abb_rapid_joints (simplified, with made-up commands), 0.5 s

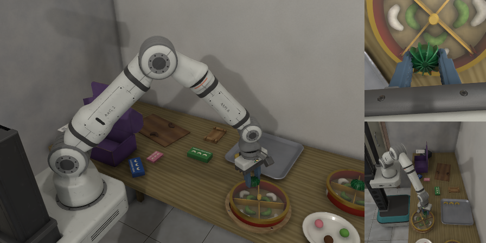R joints 53 41 99 1 33 62, 415 -469 88, 9 -10 -99, -89 44 -13, 33. Torso joints 519. Base. Camera -420 -696 835, 74 45 -51, 50 -87 -4
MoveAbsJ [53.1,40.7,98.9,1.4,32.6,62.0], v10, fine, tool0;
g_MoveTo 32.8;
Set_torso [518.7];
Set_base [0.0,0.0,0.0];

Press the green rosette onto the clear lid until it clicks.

MoveAbsJ [57.5,45.4,90.0,0.5,44.2,58.1], v100, fine, tool0;
g_MoveTo 27.2;
Set_base [-0.2,0.0,0.0];
